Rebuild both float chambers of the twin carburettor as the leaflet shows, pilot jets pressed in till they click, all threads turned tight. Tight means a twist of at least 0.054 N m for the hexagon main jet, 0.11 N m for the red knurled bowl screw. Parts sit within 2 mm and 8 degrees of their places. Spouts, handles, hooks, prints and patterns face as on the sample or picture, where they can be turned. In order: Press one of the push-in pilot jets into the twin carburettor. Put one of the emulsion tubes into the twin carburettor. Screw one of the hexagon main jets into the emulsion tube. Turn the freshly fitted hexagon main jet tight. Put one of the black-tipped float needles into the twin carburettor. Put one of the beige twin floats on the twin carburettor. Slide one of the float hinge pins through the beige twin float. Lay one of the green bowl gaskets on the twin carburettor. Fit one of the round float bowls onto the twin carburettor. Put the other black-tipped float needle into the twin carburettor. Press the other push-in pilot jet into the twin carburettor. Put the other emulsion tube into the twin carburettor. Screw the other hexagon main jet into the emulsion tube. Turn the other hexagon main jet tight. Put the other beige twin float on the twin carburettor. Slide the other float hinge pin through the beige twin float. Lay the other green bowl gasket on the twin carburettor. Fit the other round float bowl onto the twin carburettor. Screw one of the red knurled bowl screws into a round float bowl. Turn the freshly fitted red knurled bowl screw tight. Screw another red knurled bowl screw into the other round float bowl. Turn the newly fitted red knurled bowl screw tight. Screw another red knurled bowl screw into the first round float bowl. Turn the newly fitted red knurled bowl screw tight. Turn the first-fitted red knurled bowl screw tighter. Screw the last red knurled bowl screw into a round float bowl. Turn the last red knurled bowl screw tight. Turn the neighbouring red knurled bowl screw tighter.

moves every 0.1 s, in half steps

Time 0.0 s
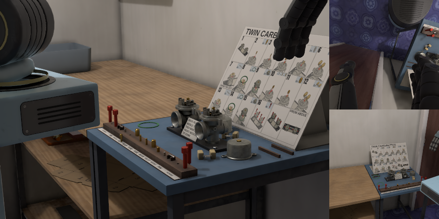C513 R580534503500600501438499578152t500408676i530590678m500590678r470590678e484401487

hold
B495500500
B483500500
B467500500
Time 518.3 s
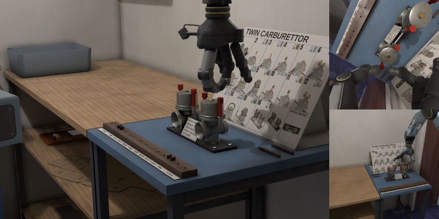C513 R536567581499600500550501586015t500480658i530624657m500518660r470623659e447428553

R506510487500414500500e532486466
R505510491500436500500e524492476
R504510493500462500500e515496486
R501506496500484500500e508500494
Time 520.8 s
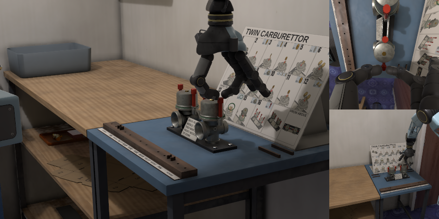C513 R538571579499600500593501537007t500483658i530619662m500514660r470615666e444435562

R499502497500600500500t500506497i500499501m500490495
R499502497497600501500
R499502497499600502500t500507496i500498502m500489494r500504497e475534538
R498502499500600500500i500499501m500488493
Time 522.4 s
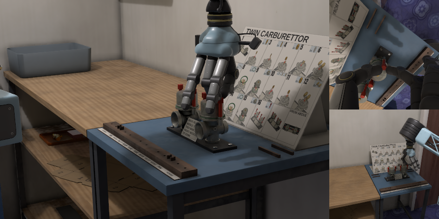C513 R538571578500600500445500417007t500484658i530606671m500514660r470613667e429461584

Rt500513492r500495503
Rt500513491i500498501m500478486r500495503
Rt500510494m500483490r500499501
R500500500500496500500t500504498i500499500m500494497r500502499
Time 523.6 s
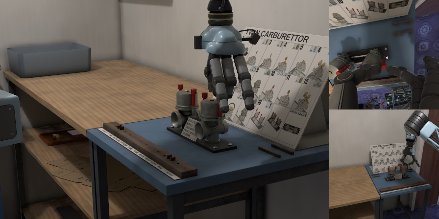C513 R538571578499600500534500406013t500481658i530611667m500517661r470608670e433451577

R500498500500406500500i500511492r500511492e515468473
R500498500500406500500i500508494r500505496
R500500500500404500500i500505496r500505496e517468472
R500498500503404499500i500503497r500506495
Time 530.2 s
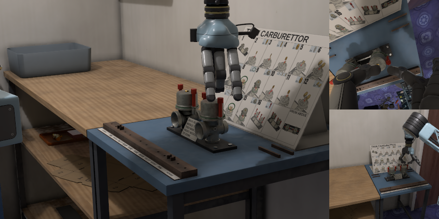C513 R536567582499600500513500401014t500480658i530624657m500518660r470624657e429452579

R493496517501402498500e509460473
R491498514501402498500e511462472
R491498516500400500500e513464473
R492498518500398500500r500502498e514466471
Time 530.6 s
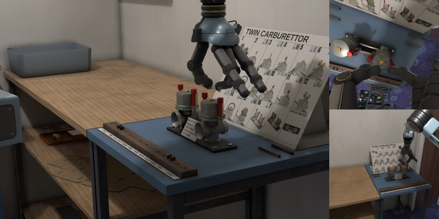C513 R534566585499600500574500432014t500480658i530625657m500518660r470623658e431444573

R492498518500396500500e516468471
R493500517500396500500e518468470
R491500516500396500500e518468470
R491502516502396501500e521472469
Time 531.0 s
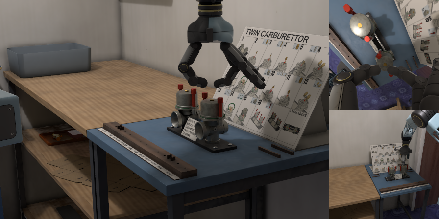C513 R533566588499600500599501489014t500480658i530625657m500518660r470623659e434438568

R492502518502396501500e520474471
R493502517500396500500e522476471
R492504518500398500500e524476472
R491506516500400500500e524480472
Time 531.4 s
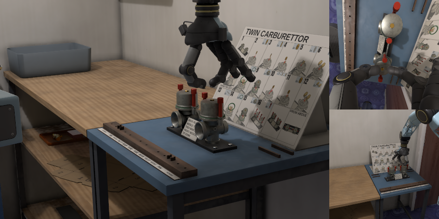C513 R531567592499600500576501565014t500480658i530625657m500518660r470623659e439433562

R493508517500404500500e525484474
R494510513500422500500e521490480
R496512507502448501500e516496488
R497510503502474501500e508498494
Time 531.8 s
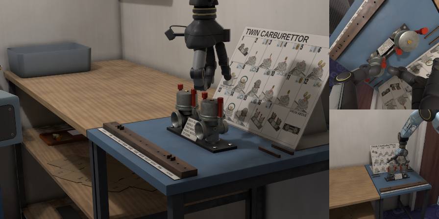C513 R529569595499600500530500595014t500480658i530625657m500518660r470623659e443431558

hold
hold
R500508500
R500514500
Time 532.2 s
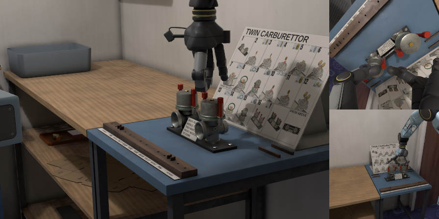C513 R529570595499600500527500596014t500480658i530625657m500518660r470623659e444431558

R500512500
hold
R500500500
hold
hold
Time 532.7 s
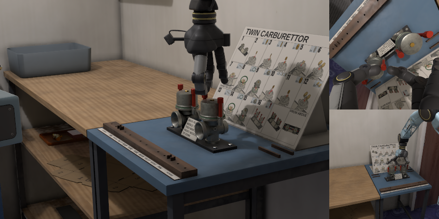C513 R529571595499600500527500596014t500480658i530625657m500518660r470623659e444432558

R500500500500502500500t500504500m500496500r500502498
R500500500500508500500t500505500m500495500
R500500500500520500500t500505500m500494500
R500500500500536500500t500501500m500494500
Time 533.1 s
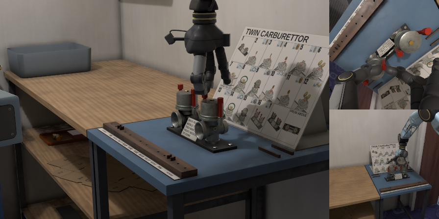C513 R529571595499600500536500593007t500483659i530625657m500513661r470622659e444432559

R500502500500562500500t500500499m500499499
R501502498500588500500t500506495i500497503m500489493r500501499e472524533
R501504498500602500500t500509495i500493506m500487492r500498502
R501506498500604500500i500493506r500496503
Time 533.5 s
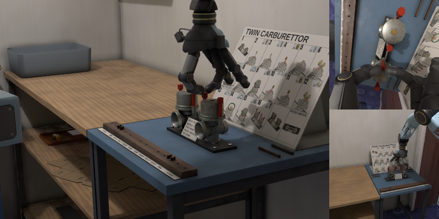C513 R529572595500600500582500557007t500482658i530620661m500513660r470620661e439436564

R501508498499604502500t500509495m500486492r500496503e471534537
R501510498499602502500t500510495i500495504m500485492r500497502e473538539
R500510500497600501500t500510494i500495504m500484491r500499500e473540539
R501512498498600499500t500511494e474536536
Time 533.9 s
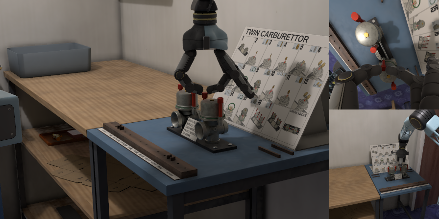C513 R530572595499600500600501490007t500482658i530615666m500513660r470611668e433442571

R501512498500600500500e474538534
R499510497500600500500m500482491r500504497e475538532
R499512497499598502500t500512494m500481490r500504497e478538529
R499510497500574500500e484530522
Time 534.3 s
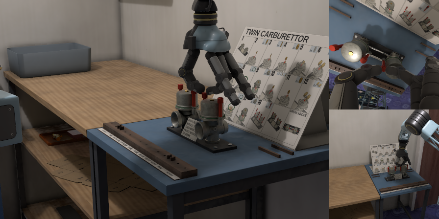C513 R530572595499600500572501430007t500483658i530613667m500513660r470609669e429449577

R499510497500538500500t500513493i500499501m500480489r500503498e492516512
hold
Rt500513492m500479487
hold
Rt500514492i500499500m500477487r500499500
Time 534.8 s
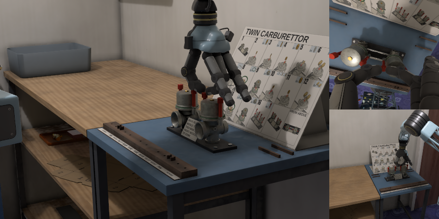C513 R530572595500600500565501424007t500483658i530612668m500513660r470612668e427450578

R498504499
R496498499t500515491m500476485r500499501
R496498499i500502498m500475484r500494503
hold
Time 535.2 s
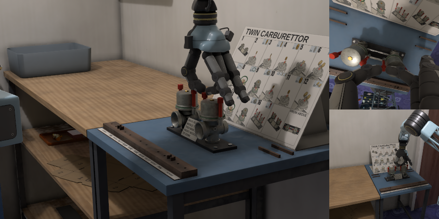C513 R530572595500600500565500424007t500483658i530605672m500513660r470610669e427450578

Rt500516490i500504497m500474483r500495503
Rt500517489m500474482r500494503
Rr500493503
R497498497t500508496i500503499m500487493r500498501
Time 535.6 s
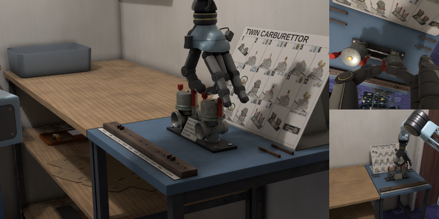C513 R530572595500600500565500424007t500483658i530604673m500513661r470600674e427450578

R497496497t500499500i500501500m500499500r500504498
R497492497m500501500
R497486497t500499500
R496480499t500498500m500502500
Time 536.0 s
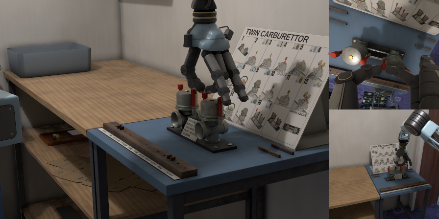C513 R530570595499600500565501424008t500482658i530603673m500514661r470604672e427449578

R492478498t500497500i500507496m500504500r500506496
R482464492t500494500i500508495m500507500r500513491
R467444485t500492500i500514490m500509500r500515489e462462481
R455428483t500490500i500509493m500510500r500513491e450452473
